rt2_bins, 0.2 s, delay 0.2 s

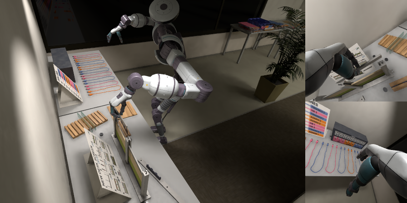R 562 -406 351, 0 0 -100, 100 0 0, 119, tips 21 -14 152, 30 130 154, 6 130 155. L 415 749 338, -6 2 -100, -90 -44 5, 2, tips 21 -46 153, 29 -68 154, 5 -68 154. Base. Camera 309 1618 1150, -9 -77 -63, -100 5 8

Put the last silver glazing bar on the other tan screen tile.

0 128 128 128 128 128 128 0 128 128 128 128 128 128 128 128 128 128 129 126 128 128 128 255 128 128 128 128 128 128 128 128 128 128 128 128
